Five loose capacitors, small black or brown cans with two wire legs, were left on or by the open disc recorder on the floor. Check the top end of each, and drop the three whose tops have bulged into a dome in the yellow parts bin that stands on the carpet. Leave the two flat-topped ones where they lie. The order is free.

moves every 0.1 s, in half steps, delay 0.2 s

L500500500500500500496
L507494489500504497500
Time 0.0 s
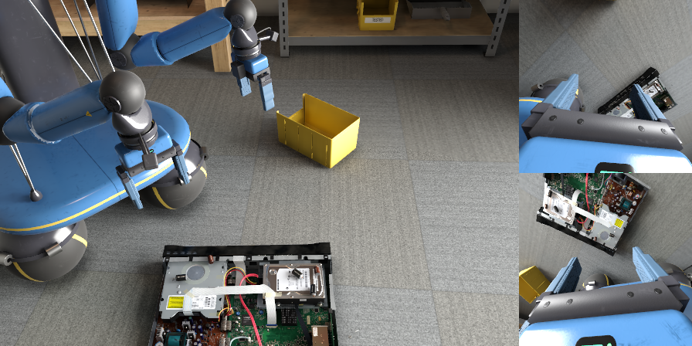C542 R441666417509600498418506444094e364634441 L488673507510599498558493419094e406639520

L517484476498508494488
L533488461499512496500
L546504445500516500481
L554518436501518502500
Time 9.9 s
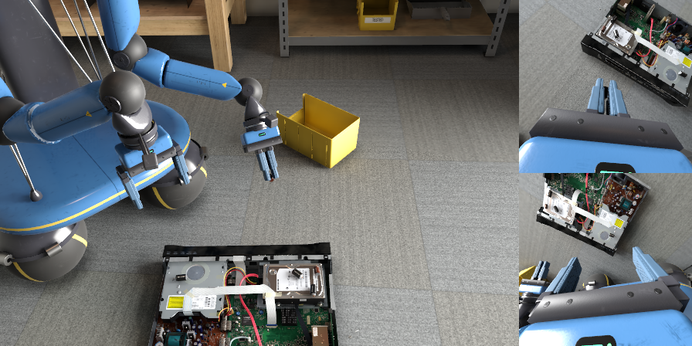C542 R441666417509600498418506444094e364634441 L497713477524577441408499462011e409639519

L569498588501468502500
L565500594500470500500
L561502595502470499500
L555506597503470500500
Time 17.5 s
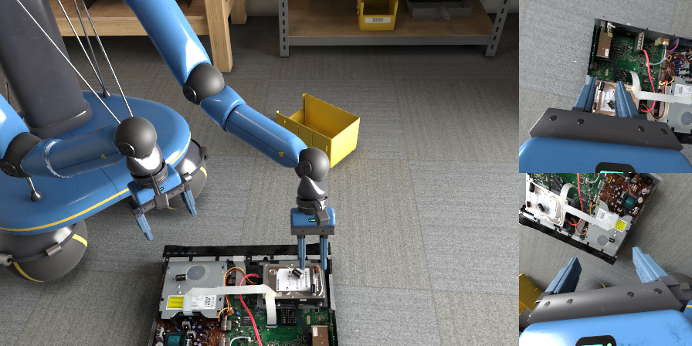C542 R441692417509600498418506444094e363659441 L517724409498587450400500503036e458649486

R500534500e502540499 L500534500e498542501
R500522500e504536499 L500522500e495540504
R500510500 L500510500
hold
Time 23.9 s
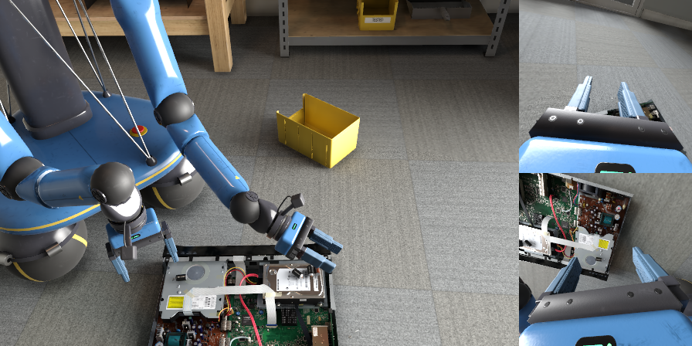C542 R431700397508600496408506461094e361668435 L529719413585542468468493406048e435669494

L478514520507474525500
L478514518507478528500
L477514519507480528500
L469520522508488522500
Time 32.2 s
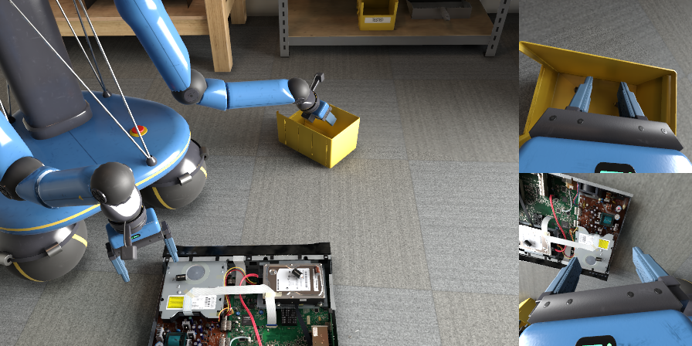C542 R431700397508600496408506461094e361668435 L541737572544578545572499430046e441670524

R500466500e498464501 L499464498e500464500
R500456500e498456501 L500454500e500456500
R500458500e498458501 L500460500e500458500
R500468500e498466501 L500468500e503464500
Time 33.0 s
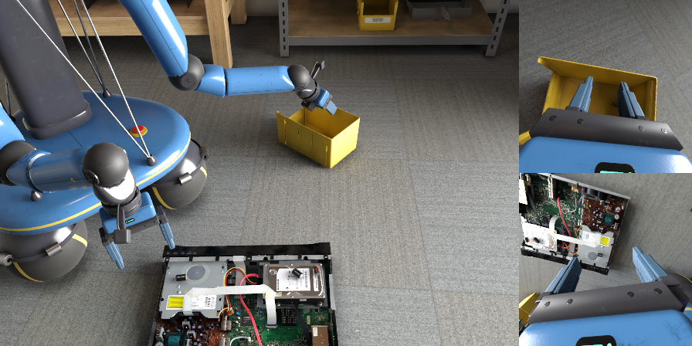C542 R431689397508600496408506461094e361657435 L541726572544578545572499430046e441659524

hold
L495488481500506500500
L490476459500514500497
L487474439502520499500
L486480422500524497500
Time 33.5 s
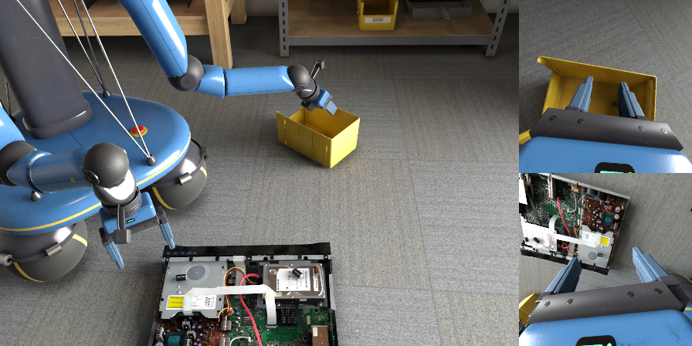C542 R431689397508600496408506461094e361657435 L540725569546578543569499428046e437661523

L480484405500526497500
L479488394499530498500
L479490391499532498500
L479492391500532497496
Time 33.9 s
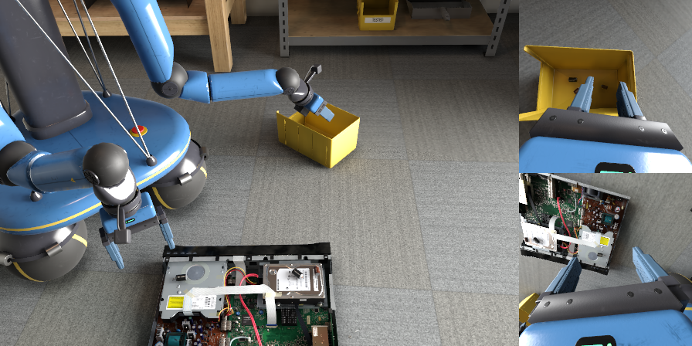C542 R431689397508600496408506461094e361657435 L537721553553577536557499418043e429662519

L476496388500532497500
L476498388500532497500
L476500388499532498500
L475500389499532498497
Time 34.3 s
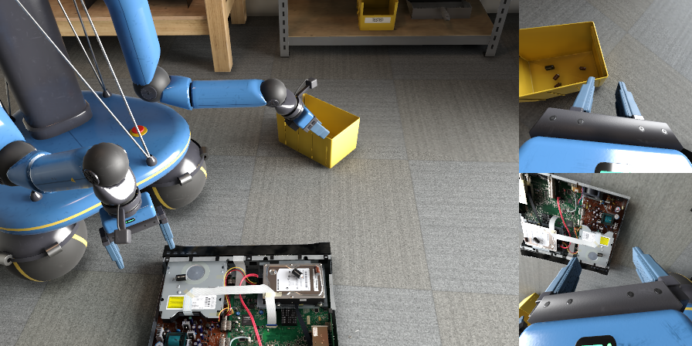C542 R431689397508600496408506461094e361657435 L533719529561576523536499407039e418663518

L476500388500532497500
L475504386499534498500
L476504388497534497500
L475504389497532497500
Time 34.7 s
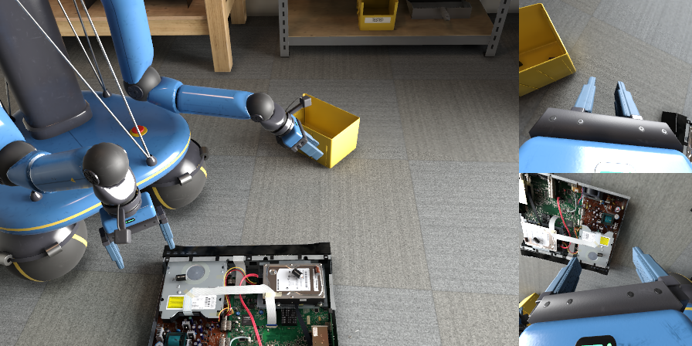C542 R431689397508600496408506461094e361657435 L527719505566575508513499401036e412662520

L474506388499532498500
L475508386499532498500
L475510386499532498500
L472510386499534498500
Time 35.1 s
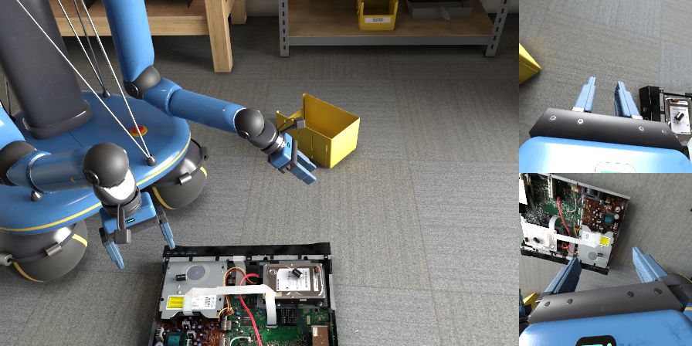C542 R431689397508600496408506461094e361657435 L522720480567573491489499401036e412662521

L472512386500534497500
L474514388500532497500
L475516389499532498500
L475518392499532498500
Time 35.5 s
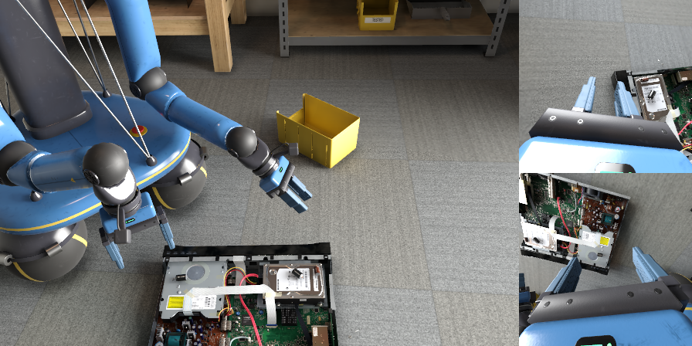C542 R431689397508600496408506461094e361657435 L515723453564572474462500407036e418663518

L475520402499528498500
L478524415499526498500
L483526434500522500500
L489524455500516500500
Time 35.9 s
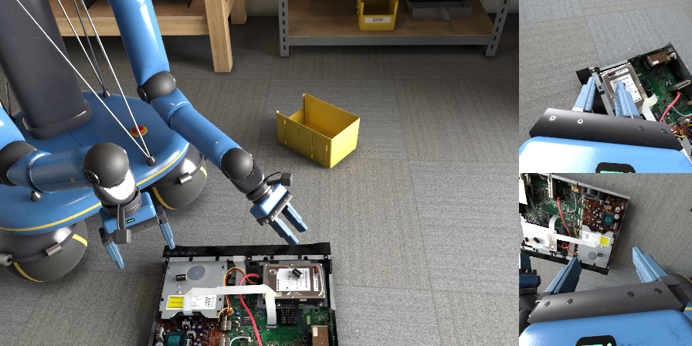C542 R431689397508600496408506461094e361657435 L509727431558571460443500418036e425662510

L494514477
hold
hold
hold
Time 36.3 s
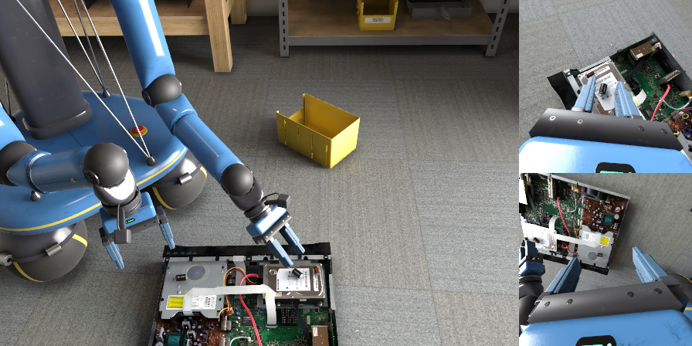C542 R431689397508600496408506461094e361657435 L507731422554571455436501423036e428662507

L506518498
L511538494
L511546491
L511544491
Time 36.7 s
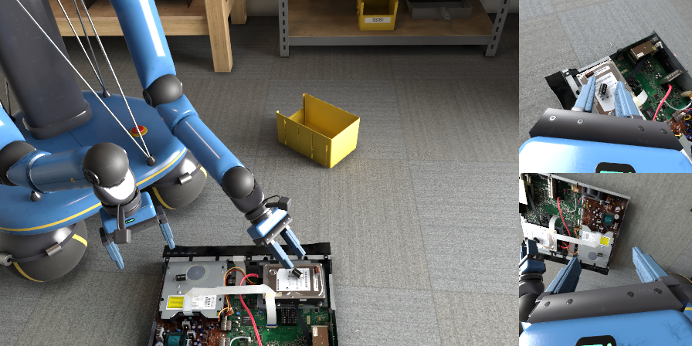C542 R431689397508600496408506461094e361657435 L508734422554571455436500423036e428661506

L509534492
L506524495
L502512499
hold
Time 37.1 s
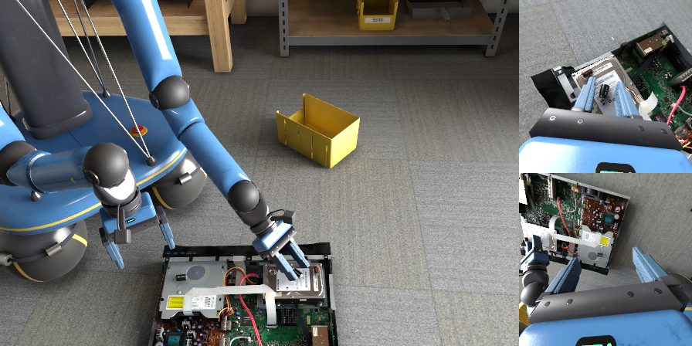C542 R431689397508600496408506461094e361657435 L510743420554571455436500423036e435659498

hold
L500500500500500500464
hold
hold
hold
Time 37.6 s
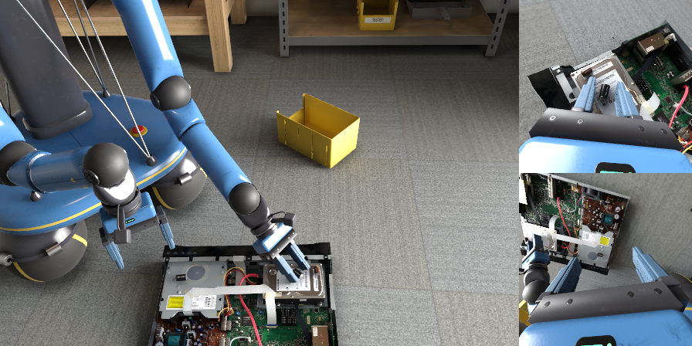C542 R431689397508600496408506461094e361657435 L510743420554571455436500423035e435659498

hold
hold
L500492500
L498480501
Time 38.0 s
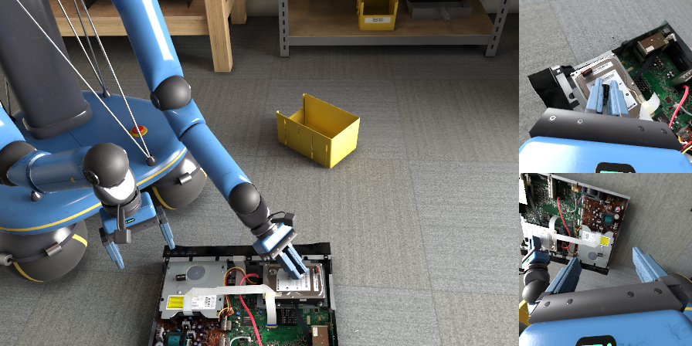C542 R431689397508600496408506461094e361657435 L510744420554571455436500423014e435659498

L495468504
L492460506
L488456510
L488458510
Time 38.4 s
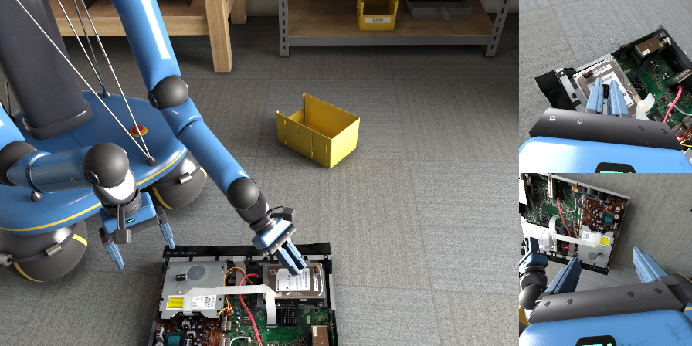C542 R431689397508600496408506461094e361657435 L510739421554571455436500423014e433660501

L491468508
L495486504
hold
hold
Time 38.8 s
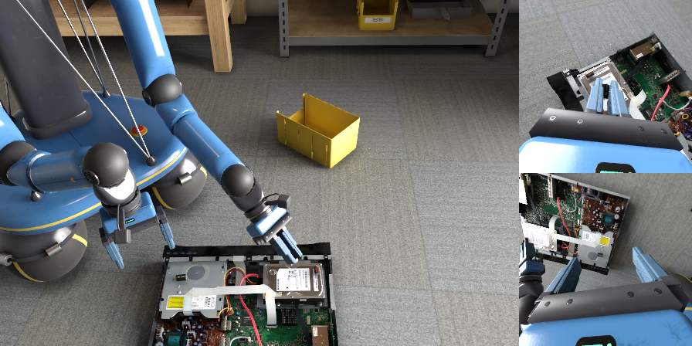C542 R431689397508600496408506461094e361657435 L507731423554571455436500423014e427662507

hold
L505486516500494500500
L512476537500488500500
L515472557500482500500
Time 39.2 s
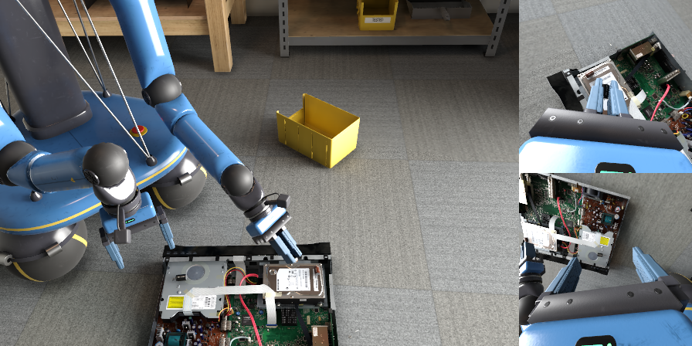C542 R431689397508600496408506461094e361657435 L507731423554571455436500423014e427662507

L518474573500478500500
L525476588500474500500
L528478598500472500500
L526480602500470500500
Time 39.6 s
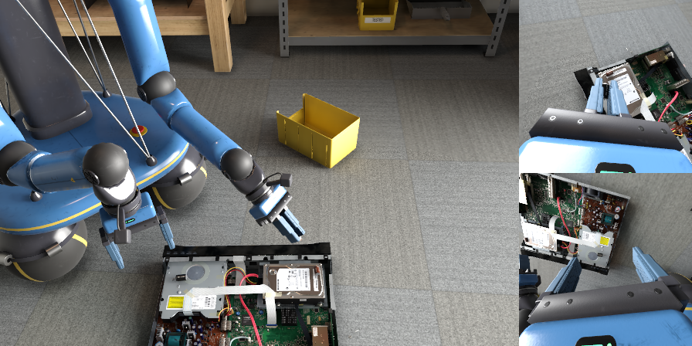C542 R431689397508600496408506461094e361657435 L512724440561571465450500413014e421663515

L526482605502470499500
L527486607502470499500
L527488607502468499500
L527490607502468499500
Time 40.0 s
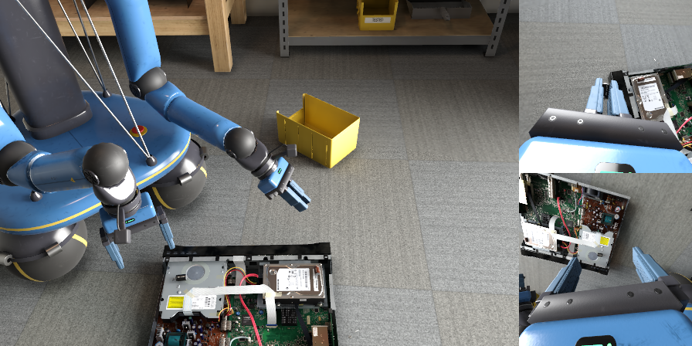C542 R431689397508600496408506461094e361657435 L517720462567571479470500405014e414663521

L527492607502470499500
L527492607500470500500
L525494608500470500500
L525494608502468499500
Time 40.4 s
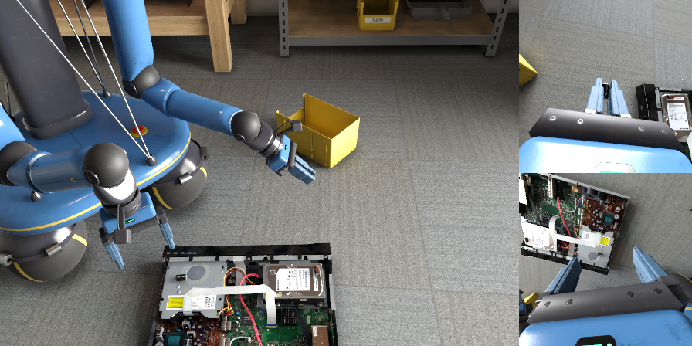C542 R431689397508600496408506461094e361657435 L523718486570571495493500400014e410662522

L524496606502468499500
L526498605502470499500
L525502608502470499500
L525502608500470500500
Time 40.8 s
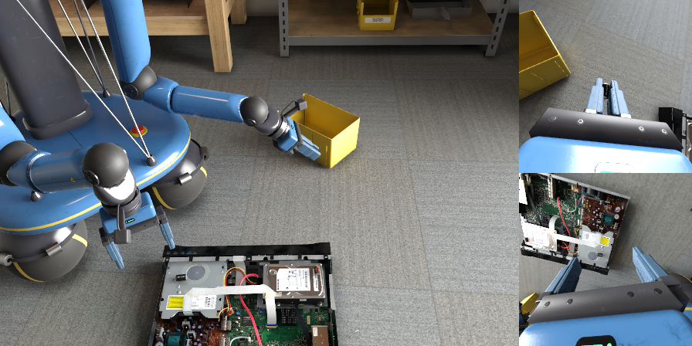C542 R431689397508600496408506461094e361657435 L527718506570571509513500401014e409662520

L524504606500470500500
L524508606503468500500
L524510606503468500500
L524512606500470500500
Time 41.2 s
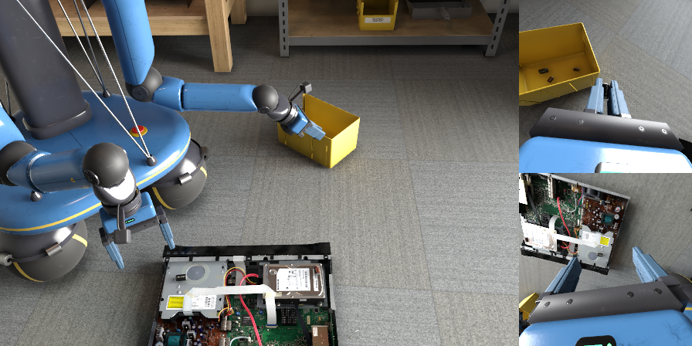C542 R431689397508600496408506461094e361657435 L532718530566571524534500406014e414663518

L523516605500470500500
L522522603500470500500
L521528596502472499500
L517534581502474499500
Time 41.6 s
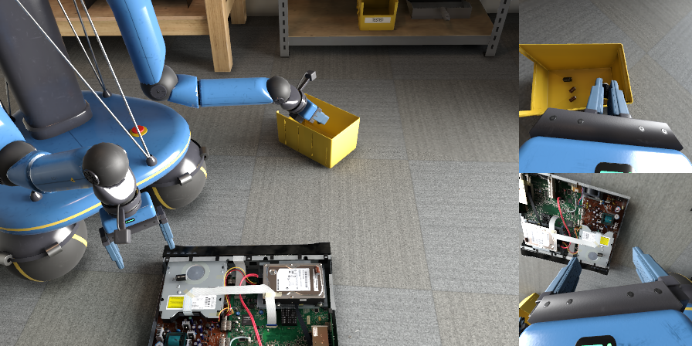C542 R431689397508600496408506461094e361657435 L537722553559571539555500416014e423663518

L515538563501478502500
L510536544501484502500
L506530526500488500522
L503520513
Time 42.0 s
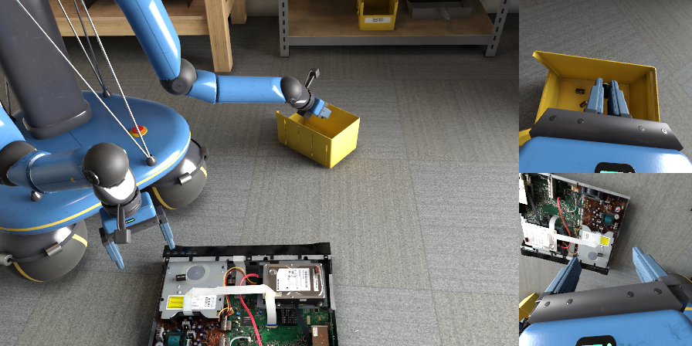C542 R431689397508600496408506461094e361657435 L540729569551571549569501428014e436661522

L503508503500498500500
L500502500
hold
hold
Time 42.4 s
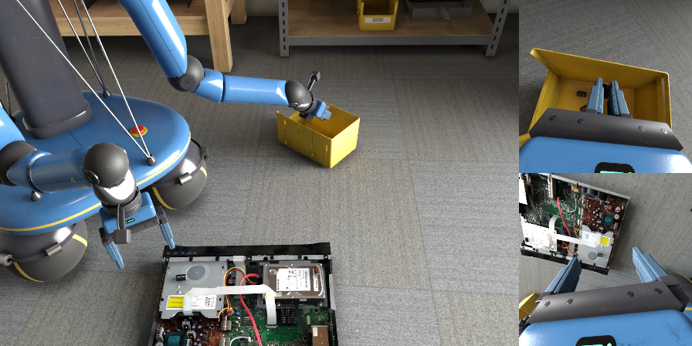C542 R431689397508600496408506461094e361657435 L540733572549571551572500431025e441660524

hold
hold
hold
hold
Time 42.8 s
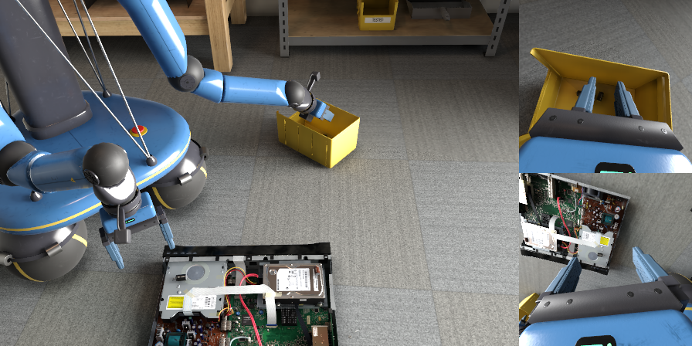C542 R431689397508600496408506461094e361657435 L540733572549571551572500431036e441660524

hold
hold
hold
hold
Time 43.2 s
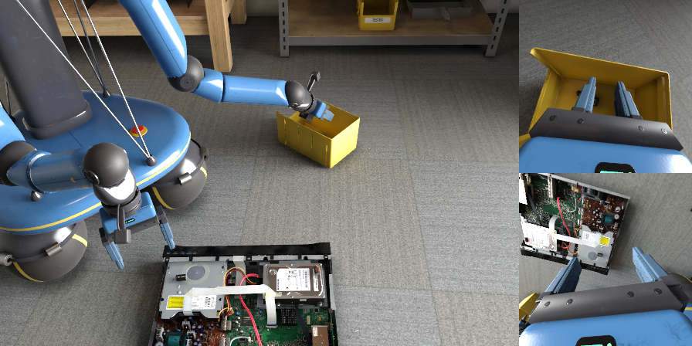C542 R431689397508600496408506461094e361657435 L540733572549571551572500431036e441660524

hold
L496478495
L492456491500500500509
L489436486
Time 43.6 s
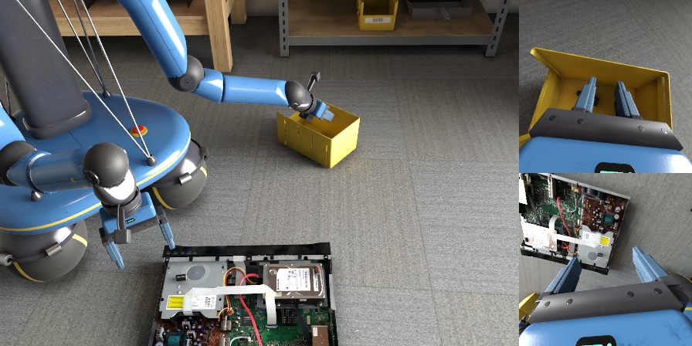C542 R431689397508600496408506461094e361657435 L540733572549571551572501431036e441660524

L485426484500500500524
L483416483
L483416483500500500531
L485426484
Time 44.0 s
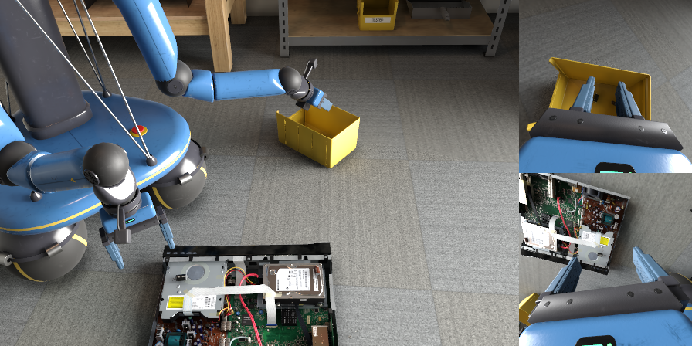C542 R431689397508600496408506461094e361657435 L537718568549571551572500431047e433661521

L488442489
L495468494
L499490498
hold
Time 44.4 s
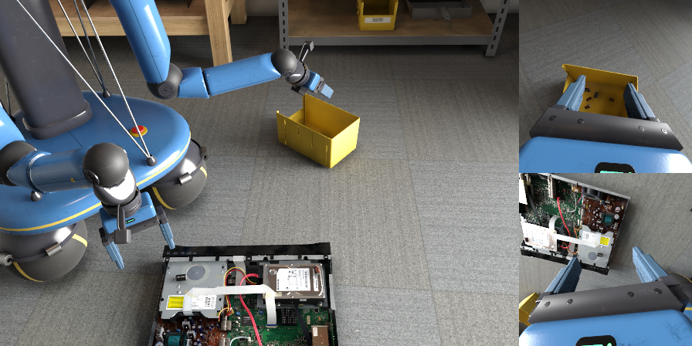C542 R431689397508600496408506461094e361657435 L534703565549571551572500430071e427662520

hold
hold
hold
hold
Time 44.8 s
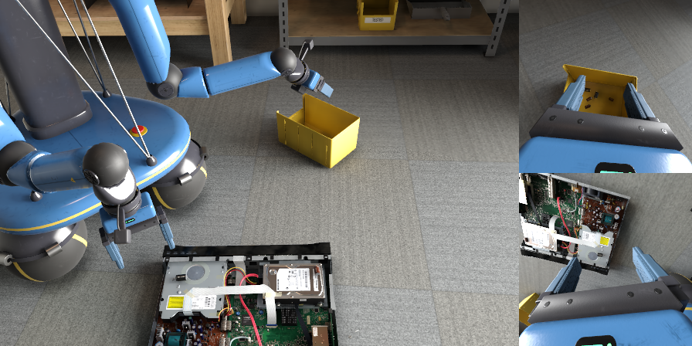C542 R431689397508600496408506461094e361657435 L534703565549571551572500431071e427662520

hold
hold
hold
hold
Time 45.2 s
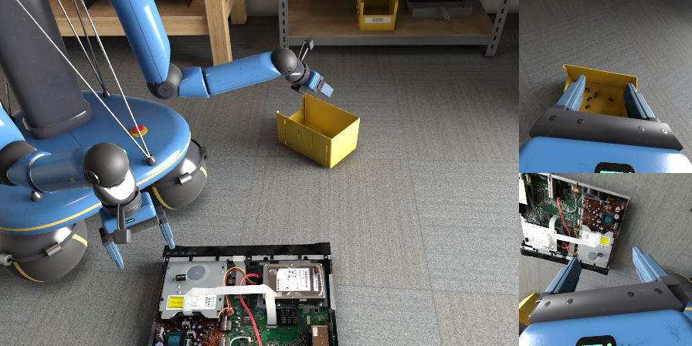C542 R431689397508600496408506461094e361657435 L534703565549571551572500431071e427662520

done
